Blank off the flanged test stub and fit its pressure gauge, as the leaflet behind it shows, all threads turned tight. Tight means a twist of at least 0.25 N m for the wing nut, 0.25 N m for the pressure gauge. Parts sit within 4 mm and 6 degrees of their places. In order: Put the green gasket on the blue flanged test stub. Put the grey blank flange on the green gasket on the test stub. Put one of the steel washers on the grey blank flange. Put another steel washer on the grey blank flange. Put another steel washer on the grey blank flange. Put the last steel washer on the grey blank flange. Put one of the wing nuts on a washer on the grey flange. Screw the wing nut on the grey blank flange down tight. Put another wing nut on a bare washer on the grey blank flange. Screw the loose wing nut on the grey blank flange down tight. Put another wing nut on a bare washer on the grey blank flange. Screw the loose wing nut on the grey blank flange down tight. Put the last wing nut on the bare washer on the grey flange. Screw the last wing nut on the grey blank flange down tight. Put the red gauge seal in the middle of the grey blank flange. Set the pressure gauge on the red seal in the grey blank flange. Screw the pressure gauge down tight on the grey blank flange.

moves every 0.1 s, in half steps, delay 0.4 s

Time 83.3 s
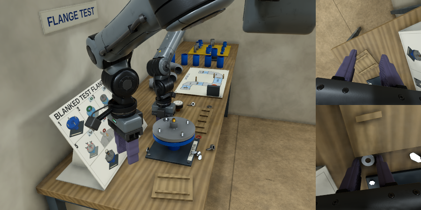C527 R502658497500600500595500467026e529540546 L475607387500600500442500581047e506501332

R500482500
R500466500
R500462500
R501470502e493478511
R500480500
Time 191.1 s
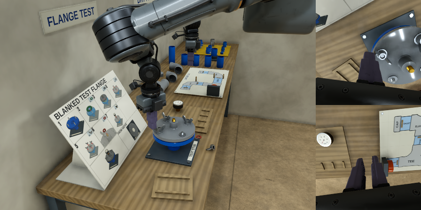C527 R540607576500600500523500597017e600503601 L490624450500600500581500559000e479527384

L516504509500420500500e498498518
L511510509500442500500e500506513
L508520504500466500500
L503520501500486500500
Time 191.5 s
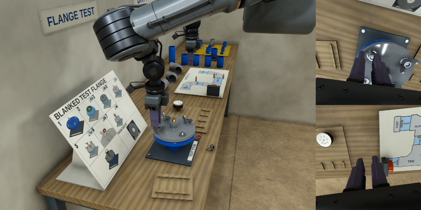C527 R540607576500600500523500597017e600503601 L494623454500600500520500598018e478527387

L500514500500496500482
hold
L500502500
hold
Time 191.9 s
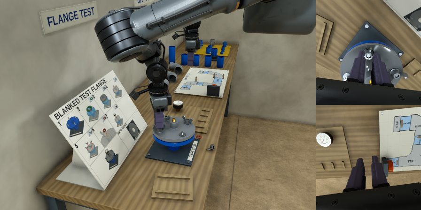C527 R540607576500600500523500597017e600503601 L496626455500600500484500599018e479529390

hold
hold
L500500500500506500500
L500500500500532500500
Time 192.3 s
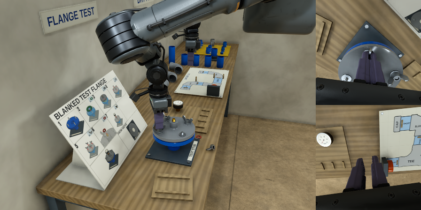C527 R540607576500600500523500597017e600503601 L496628455500600500482500598004e479530390

L500500500500560500500
L500500500500574500500
L499500498500572500500
L499500498500546500500
hold
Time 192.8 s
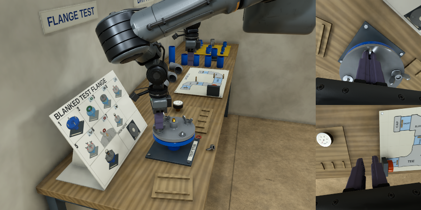C527 R540607576500600500523500597017e600503601 L496628455500600500487500599003e479529390

hold
L499500498498506501500
hold
L499500498500506500514
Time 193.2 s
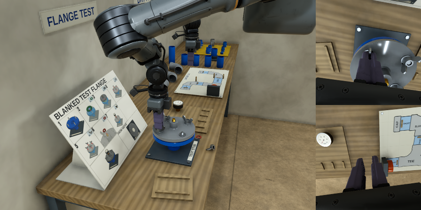C527 R540607576500600500523500597017e600503601 L496628455500600501536499593003e478527391

hold
hold
L500500500
hold
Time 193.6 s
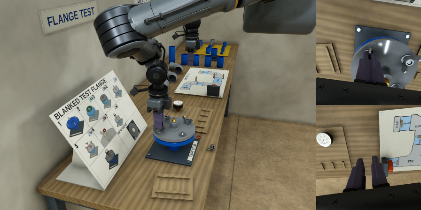C527 R540607576500600500523500597017e600503601 L496628455500600500537500593004e478527391

L501492502
L502482499500500500513
L515468501500502500500
L533458503500504500500
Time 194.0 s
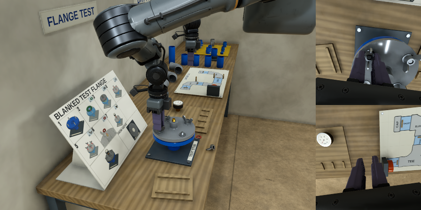C527 R540607576500600500523500597017e600503601 L496628455500600500539500592018e478527391

L561456506501508502500e490472533
L585462507499512504500e487464560
L604478508500514506500e489470586
L615494509501514504500e504492602
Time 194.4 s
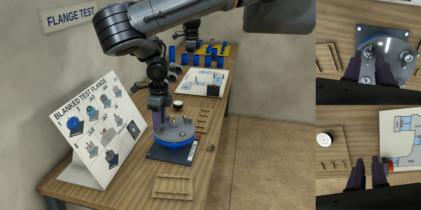C527 R540607576500600500523500597017e600503601 L498624455500600501540500592031e477525391

L615514509501514504500e518506619
L610530506499514504500e533530620
L600550508499514504500e547560600
L587568506501514504500e558576575
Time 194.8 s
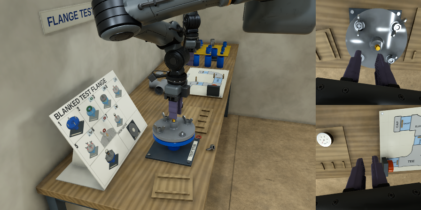C527 R540607576500600500523500597017e600503601 L512616456497600501546500589031e475519403

L565582505501514504500e554578545
L546584503501512504500e545576514
L523566500501510504500e531556498
L510544499501506502500
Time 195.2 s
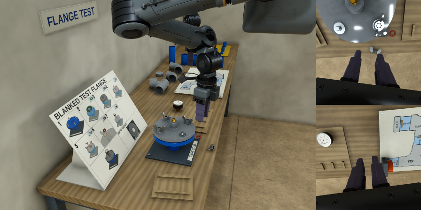C527 R540607576500600500523500597017e600503601 L539622458493600502556502583031e482526427

L503522501
L500506500500502500500
hold
hold
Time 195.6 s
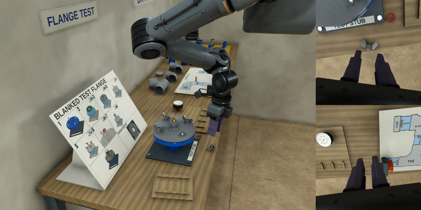C527 R540607576500600500523500597017e600503601 L550639459490599503564503577031e492541433

L498510501499500503500e504510494
L498524501e511522488
L498536501499502503500e514534478
L496544499499502503500e515540469
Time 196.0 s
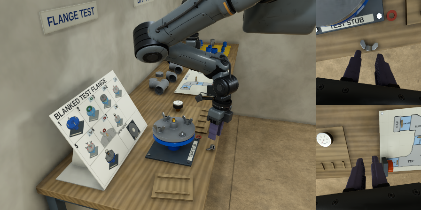C527 R540607576500600500523500597017e600503601 L550642459490599504565504576031e493543433

L496540501499502503500e515538465
L496532501e512530466
L498520501e507522472
L498510501e504516480
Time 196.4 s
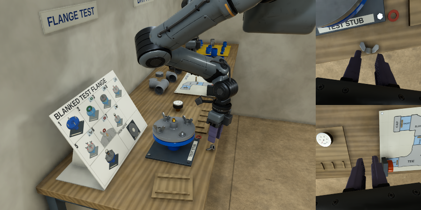C527 R540607576500600500523500597017e600503601 L550646459489599503565505576031e494547430

L498504501e502506489
L500502500
L500500500
L500500500500500500470
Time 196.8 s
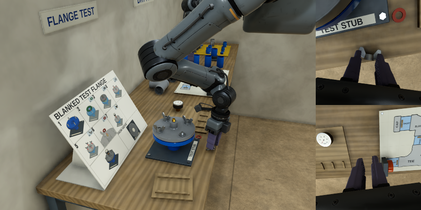C527 R540607576500600500523500597017e600503601 L549654459487599502566507575031e497554423

hold
hold
hold
hold
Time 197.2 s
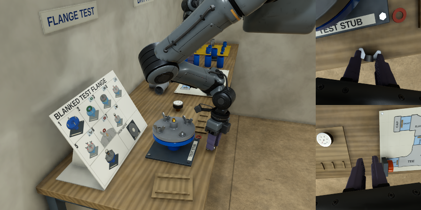C527 R540607576500600500523500597017e600503601 L549655459487599502566506575031e498555422

hold
hold
L500494500
L500486500
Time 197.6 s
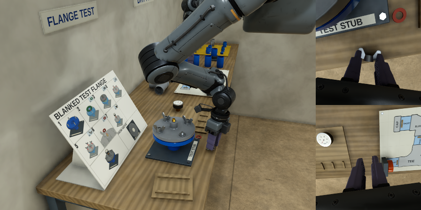C527 R540607576500600500523500597017e600503601 L549655459487599502566506575029e498555422

L500474500
L500464500
L500466500
L500474500
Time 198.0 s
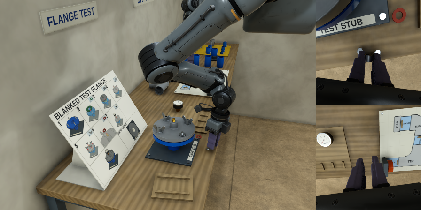C527 R540607576500600500523500597017e600503601 L549654459487599502566506575018e498555422

L500486500
hold
hold
L492500484503486501500
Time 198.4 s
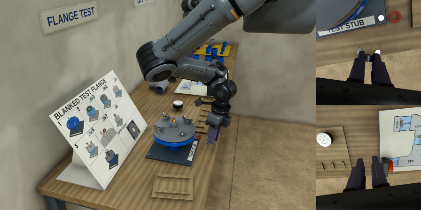C527 R540607576500600500523500597017e600503601 L549647459488599503566506575018e496553422

L481500464505468502500
L466502433508446504500
L456502409510428503500
L450500399512418504500
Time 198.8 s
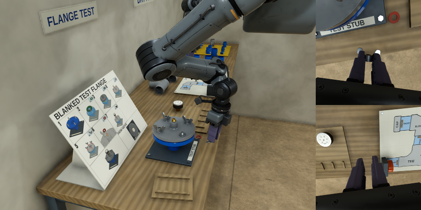C527 R540607576500600500523500597017e600503601 L549646459487599503565506576018e496553422

L452500402513420506500e485478372
L464500426508438506500e488476405
L477500453505460502500
L489500481503480501500
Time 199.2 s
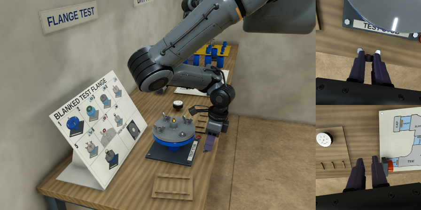C527 R540607576500600500523500597017e600503601 L541646443484599502525502597018e492553405

L496502495
hold
L500500500
L500500500
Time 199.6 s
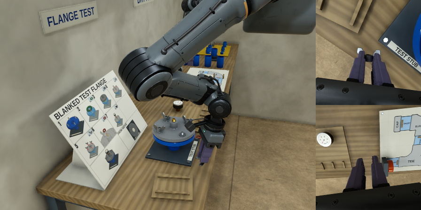C527 R540607576500600500523500597017e600503601 L534646429480598500484496599018e490548384

L500510500
L500522500
L500532500
L498536501e501502502
L500526500e506506492
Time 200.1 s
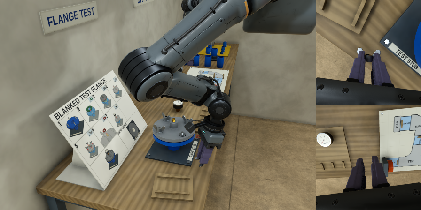C527 R540607576500600500523500597017e600503601 L533646429480598500483496598018e490548382

L502514499e506506487
L500506500e504504492
L500502500500500500514
hold
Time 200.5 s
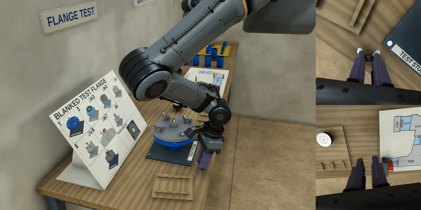C527 R540607576500600500523500597017e600503601 L533653429480598500483496598018e491549384

hold
hold
hold
hold
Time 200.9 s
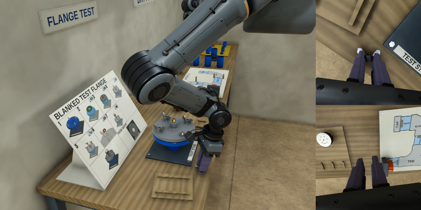C527 R540607576500600500523500597017e600503601 L533654429480598500483496598018e492550382

hold
hold
hold
L500492500
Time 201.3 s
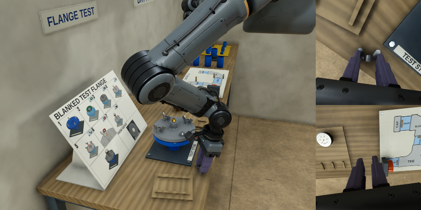C527 R540607576500600500523500597017e600503601 L533655429480598500483496598032e492550382

L500486500501500497526
L497478499503500490500e497484467
L493474498504500482500e498474446
L487476494503498467500e492458441
L482480498505498454500
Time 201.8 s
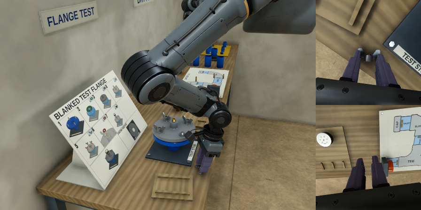C527 R540607576500600500523500597017e600503601 L533654429480598500483496598032e492550382

L477484500508498444500
L478486497510498442500
L479488495508498444500
L482490496508498449500
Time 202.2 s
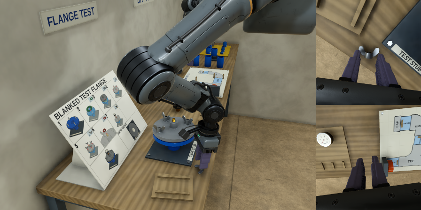C527 R540607576500600500523500597017e600503601 L532649428495600503482496598041e491544373

L487490500506498462500
L494492500502500476500
L498498501502500487500
hold
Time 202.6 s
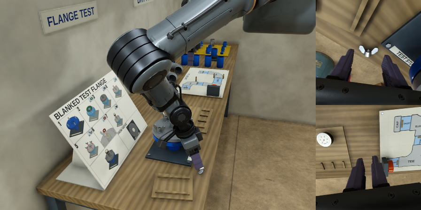C527 R540607576500600500523500597017e600503601 L528646427530595508480498598058e489535365

hold
hold
hold
L506510500
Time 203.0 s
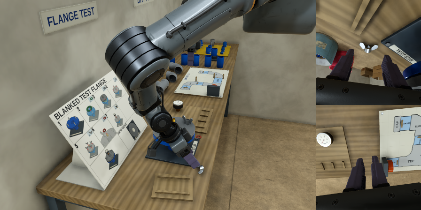C527 R540607576500600500523500597017e600503601 L526644427553584511479500598058e488534366

L515522501500498500500
L527534505499496498500
L532540506501496497500
L525538506
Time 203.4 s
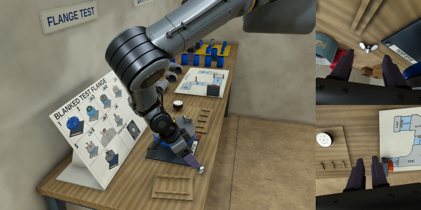C527 R540607576500600500523500597017e600503601 L525644427554584512479500598058e488534366

L516528503e503516514
L507516502
L501508502
hold
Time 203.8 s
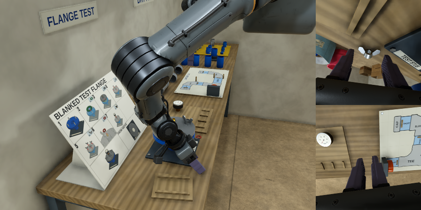C527 R540607576500600500523500597017e600503601 L531652428554583514476500597058e490539368

hold
L500500500500500500460
L500500500500500500460
L500500500500500500460
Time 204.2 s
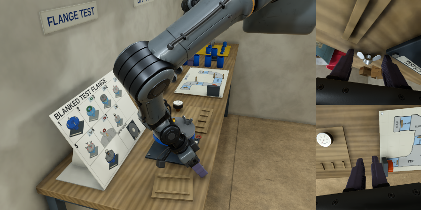C527 R540607576500600500523500597017e600503601 L533656429554583514476499597058e490542370

L500500500500500500460
L500500500500500500490
L500500500500500500490
L500498500500500500490
L500494500
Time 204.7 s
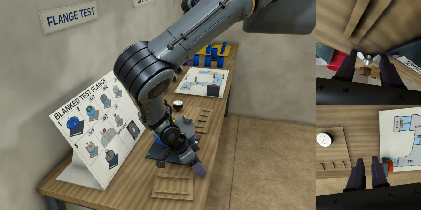C527 R540607576500600500523500597017e600503601 L533656429554583514476499597047e490542370

L500486500
L500474500
L500464500
L498466501
L500474500500500500500
L501486502
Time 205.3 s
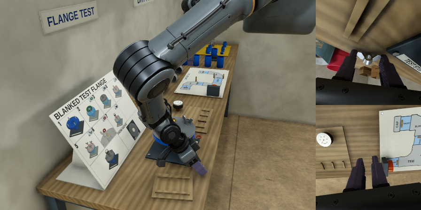C527 R540607576500600500523500597017e600503601 L533655429554583514476499597047e490541369

hold
L500500500
hold
L500500500503500501500
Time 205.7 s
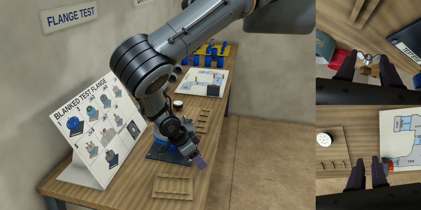C527 R540607576500600500523500597017e600503601 L533647429554583514476499597047e490537366

L500494500510506503500
L498486501522512507500
L497474503537524515500
L496464506552534522500
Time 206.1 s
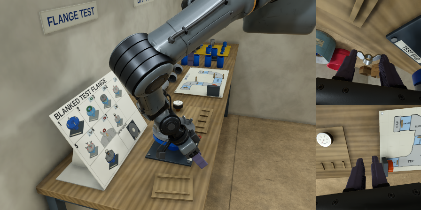C527 R540607576500600500523500597017e600503601 L533647429554583514476499597047e489537366

L492458509561538530500
L491456511565540535500
L489456517563542542500e534466440
L486458520562540546500e532470451
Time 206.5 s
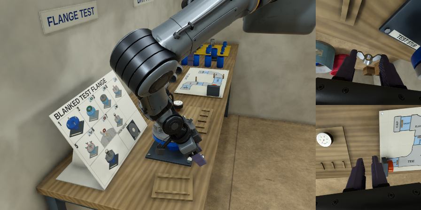C527 R540607576500600500523500597017e600503601 L532643429550583524491477597047e491534360

L483460523559538549500e534478457
L481462524555536555500
L478466529552534560500
L477470531549532563500e530506477
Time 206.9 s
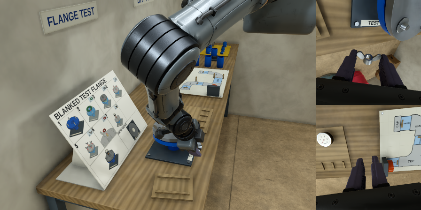C527 R540607576500600500523501597017e600503601 L531634432539579547525442577047e498527345

L475474532546528567500
L473476533543524570500
L473480533539520569500
L475484532533516565500
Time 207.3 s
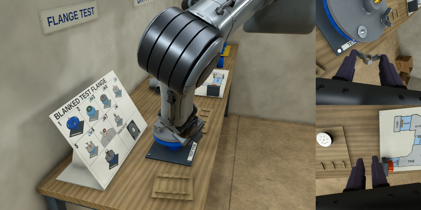C527 R540607576500600500523500597017e600503601 L525625438523566571573439532047e505523337

L481490524523512549500
L488494515516506533500
L494496508508502516500
hold
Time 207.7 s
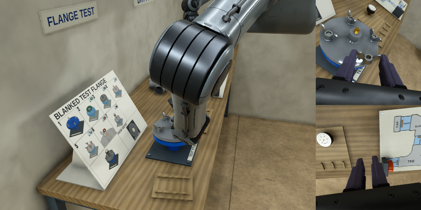C527 R540607576500600500523500597017e600503601 L520620445507549587598479504047e509527336

hold
hold
L499508498
L499518498
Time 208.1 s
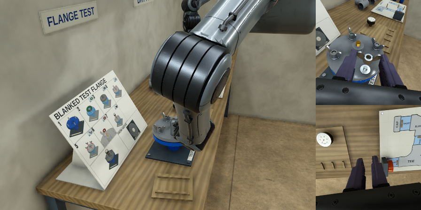C527 R540607576500600500523500597017e600503601 L518619448501541591600500499047e509531337

L500528500
L501534502498500501500
L501530502
L502520499
L499512498
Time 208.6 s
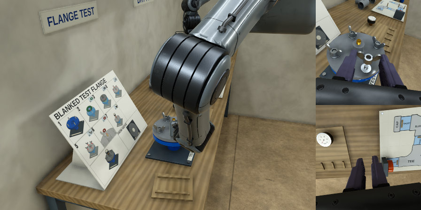C527 R540607576500600500523500597017e600503601 L517620448501541591600500499047e509532338

L499508498
hold
hold
L500506500497500499511
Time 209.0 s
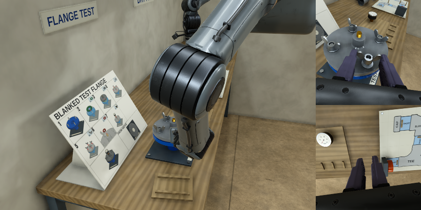C527 R540607576500600500523500597017e600503601 L518627448501542591600500499047e508536341

hold
hold
hold
L500500500500500500500
hold
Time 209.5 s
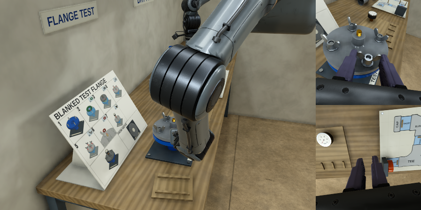C527 R540607576500600500523500597017e600503601 L518627448501542591600500499047e508536341

L500494500
L500486500
L497476499497502503460
L499462498492504507460
L497462497481510517460e493454481
